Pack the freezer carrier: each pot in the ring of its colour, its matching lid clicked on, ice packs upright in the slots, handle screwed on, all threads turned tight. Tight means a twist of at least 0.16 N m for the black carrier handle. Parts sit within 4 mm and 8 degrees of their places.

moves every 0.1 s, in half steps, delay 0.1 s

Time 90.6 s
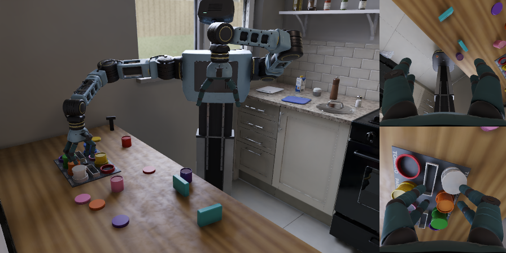C521 R388636525499600501438500421060t519462630i519538631m481538631r481462631e406557596 L525565488500600500401500512112t519566631i519434631m481434631r481566631e592523523

R608496438498500498500
R608498438
R608502438e513508435
R608508440e517504426
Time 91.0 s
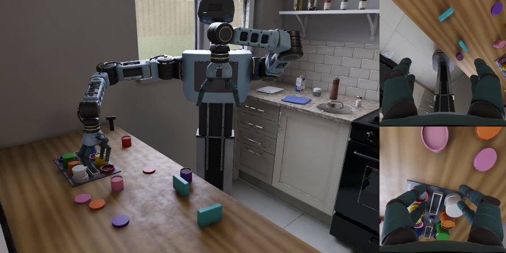C521 R407635514499600501438500421060t519462630i519538631m481538631r481462631e407559587 L525565488500600500401500512112t519566631i519434631m481434631r481566631e592523523

R596514446498500500500e520510431
R578518454e520512441
R552522472
R527524487
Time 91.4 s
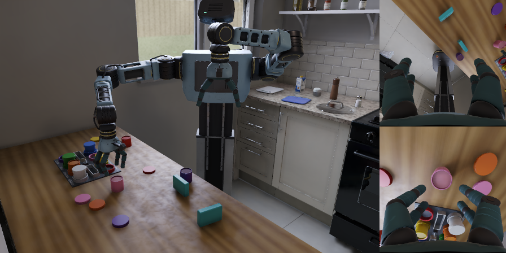C521 R425637503499600501438500421060t519462630i519538631m481538631r481462631e410561575 L525565488500600500401500512112t519566631i519434631m481434631r481566631e592523523

R511516498
hold
hold
hold
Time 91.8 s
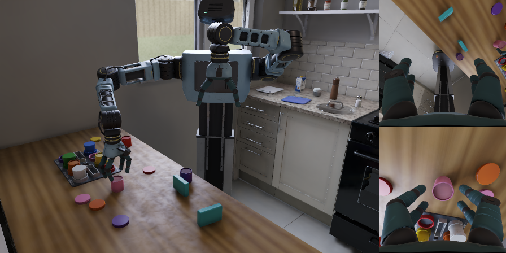C521 R428641501499600500438500421060t519462630i519538631m481538631r481462631e412562573 L525565488500600500401500512112t519566631i519434631m481434631r481566631e592523523

R502518500t500505500i500495500m500495500r500505500
R500536500
R500542500498500498500t500505500i500495500m500495500r500505500
R502532502t500505500i500495500m500495500r500505500
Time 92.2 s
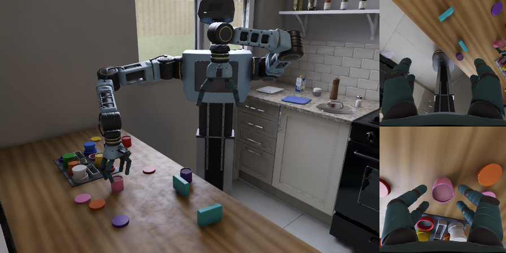C521 R428644501500600500438500421055t519465630i519535631m481535631r481465631e412563572 L525565488500600500401500512112t519566631i519434631m481434631r481566631e592523523

R504518503t500505500i500495500m500495500r500505500
Ri500495500m500495500r500505500
R502500502500500502500t500504501i500495500m500495500r500505500
R502498502t500504501i500495500m500495500r500505500
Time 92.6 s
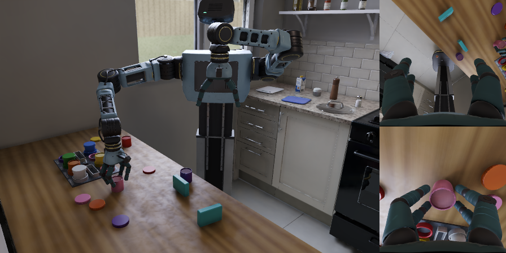C521 R428648501501600500438500421044t519470630i519530631m481530631r481470631e413565571 L525565488500600500401500512112t519566631i519434631m481434631r481566631e592523523

Rt500504500i500495500m500495500r500504500
Rt500505500i500495500m500495500r500505500
Rt500505500i500499500m500499500r500499500
R502494502t500503499i500496499m500496499r500504499
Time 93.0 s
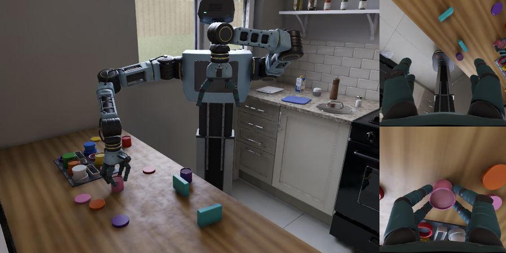C521 R428648501500600500438500421035t519475631i519526631m481526631r481474631e413565571 L525565488500600500401500512112t519566631i519434631m481434631r481566631e592523523

R501482504t500506498i500490497m500489497r500510497
R498464510t500507498i500487497m500486496r500513497
R489440524r500511497
R477424542
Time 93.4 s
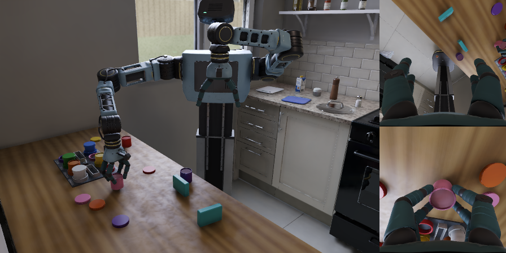C521 R427645502500600500438500421032t519476631i519524631m481524631r481475630e412564572 L525565488500600500401500512112t519566631i519434631m481434631r481566631e592523523

R462422566t499508498i500488497m500487496r500513497
R450430586t499509497i500486496m500485496r500514496
R441444601t499510497i500485495m500484495r500516496
R438456608r500515496
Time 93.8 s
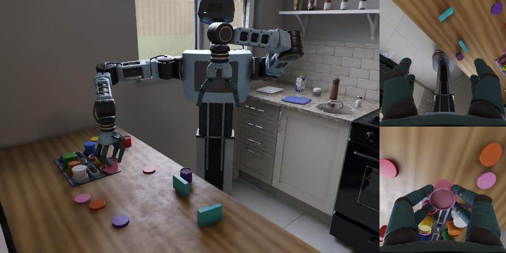C521 R420632514500600499438499421031t519476631i519524631m481524631r481476630e407559585 L525565488500600500401500512112t519566631i519434631m481434631r481566631e592523523

R437466612
R437476614
R435484614e514486605
R435490614e521488600
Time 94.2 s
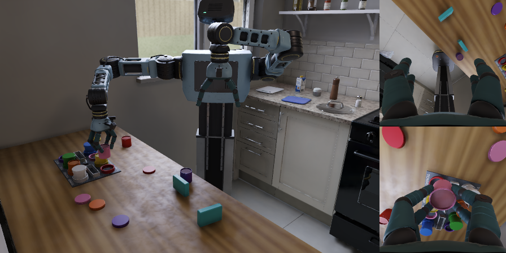C521 R408626533500600499438499421031t519477631i519523631m481524631r481476630e406554606 L525565488500600500401500512112t519566631i519434631m481434631r481566631e592523523

R434498615e527492591
R434506615e532488586
R435518614e532488574
R438528606e529492559
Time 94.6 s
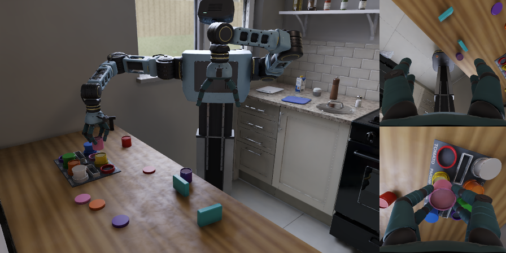C521 R395626553500600499438499421031t519477631i519523631m481524631r481476630e411552625 L525565488500600500401500512112t519566631i519434631m481434631r481566631e592523523

R455546581
R473560552
R489556526
R496542509
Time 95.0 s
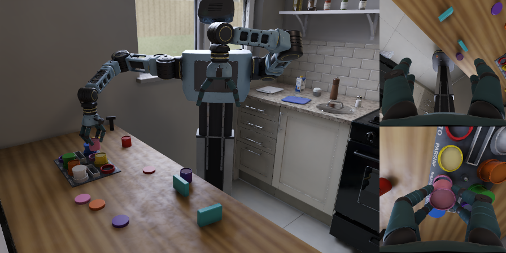C521 R387636567500600499438500421031t519477631i519523631m481524631r481476630e415551632 L525565488500600500401500512112t519566631i519434631m481434631r481566631e592523523

hold
R504508503
hold
hold
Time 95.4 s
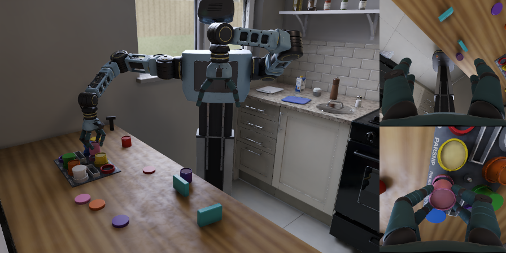C521 R387640567500600500438500421031t519477631i519523631m481524631r481476630e414551631 L525565488500600500401500512112t519566631i519434631m481434631r481566631e592523523

hold
R502506498
R500516498502500502500
R500528500
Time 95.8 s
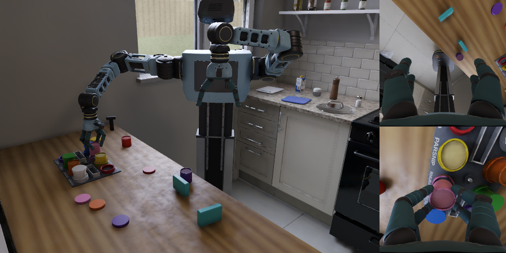C521 R387641567500600500438500421031t519477631i519523631m481524631r481476630e414551631 L525565488500600500401500512112t519566631i519434631m481434631r481566631e592523523

R502532500
R504528501
R504520503
hold
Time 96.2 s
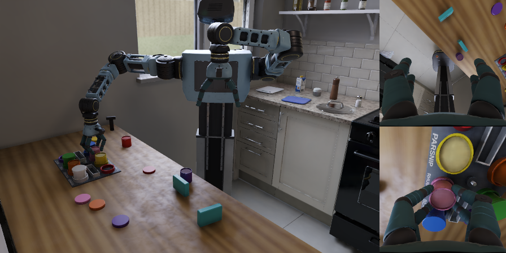C521 R387646567499600501438500421031t519477631i519523631m481524631r481476630e413552628 L525565488500600500401500512112t519566631i519434631m481434631r481566631e592523523

hold
hold
R502498500t500504499i500492498m500492498r500508498
R500496500t500499500i500499500m500499500r500499500
R500494500t500498500i500502500m500502500r500498500
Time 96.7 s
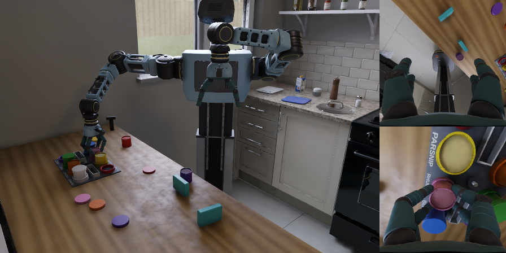C521 R387647567499600500438500421031t519476631i519523631m481524631r481476630e412552627 L525565488500600500401500512112t519566631i519434631m481434631r481566631e592523523

R502488500t500496500i500504500m500504500r500496500
R504470501t500490500i500511500m500511500r500490500
R509454494t500486500i500515500m500515500r500486500e509502518
R534450470t500490500i500511500m500510500r500490500
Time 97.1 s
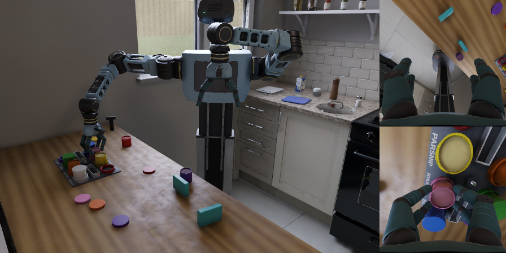C521 R387645566499600500438500421041t519471631i519528631m481528631r481471631e413552628 L525565488500600500401500512112t519566631i519434631m481434631r481566631e592523523

R560458443i500506500r500495500
R582472425i500501500m500501500r500499500
R594482419500500498500
R599486420
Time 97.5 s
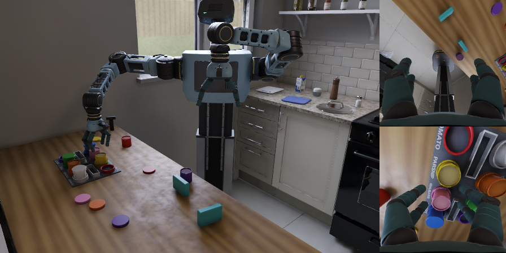C521 R395638558499600500438500421061t519462631i519538631m481538631r481462631e412552627 L525565488500600500401500512112t519566631i519434631m481434631r481566631e592523523

R603488424
R606490429
R609492432
R613494435
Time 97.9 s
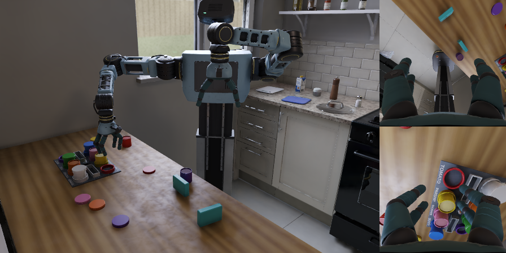C521 R413636544499600501438500422061t519461631i519538631m481538631r481462631e408554615 L525565488500600500401500512112t519566631i519434631m481434631r481566631e592523523

R614496437
R616496441
R618498448
R620498452e508514396
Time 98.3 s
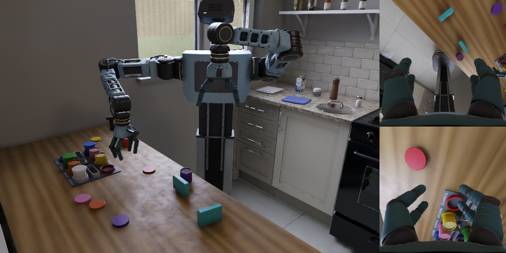C521 R434635532499600501438500422061t519461631i519538631m481538631r481462631e406557599 L525565488500600500401500512112t519566631i519434631m481434631r481566631e592523523

R621498457e517512391
R622500461e523508392
R623502465
R625502468
